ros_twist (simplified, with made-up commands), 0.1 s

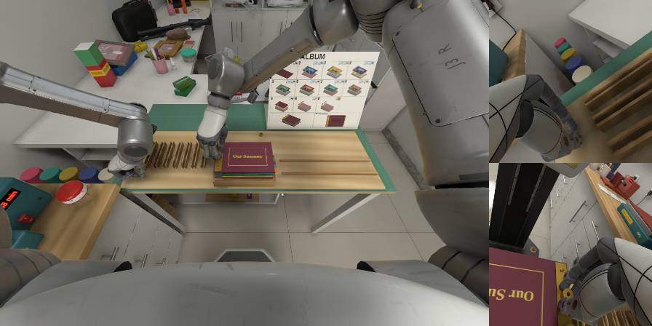R 465 86 112, 0 -1 -100, -89 46 -1, 8, tips 16 38 134, 26 62 136, 7 62 135, -11 43 69. L 431 386 24, 0 0 -100, 0 -100 0, 0, tips 17 -41 133, 18 -62 134, 7 -47 79, -11 -44 69. Base. Head 0 55. Camera 127 1 537, 57 0 -82, 0 -100 0

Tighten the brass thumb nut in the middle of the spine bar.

right_twist: {linear: {x: -0.002, y: -0.004, z: 0.002}, angular: {x: 0.01, y: 0.01, z: -2.26}}
right_gripper: {position: 0.000}
right_thumb: {thumb_x: 0.001, thumb_y: 0.005, thumb_z: -0.010}
right_index: {index_x: -0.001, index_y: -0.014, index_z: -0.002}
right_middle: {middle_x: -0.008, middle_y: -0.011, middle_z: 0.004}
right_ring: {ring_x: 0.000, ring_y: 0.000, ring_z: -0.014}
left_twist: {linear: {x: 0.000, y: 0.000, z: 0.000}, angular: {x: 0.00, y: 0.00, z: 0.00}}
left_gripper: {position: 0.003}
left_thumb: {thumb_x: 0.000, thumb_y: 0.000, thumb_z: 0.000}
left_index: {index_x: 0.000, index_y: 0.000, index_z: 0.000}
left_middle: {middle_x: 0.000, middle_y: 0.000, middle_z: 0.000}
left_ring: {ring_x: 0.000, ring_y: 0.000, ring_z: 0.000}
cmd_vel: {linear: {x: 0.000, y: 0.000}, angular: {z: 0.00}}
head: {pan: 0.00, tilt: 0.00}
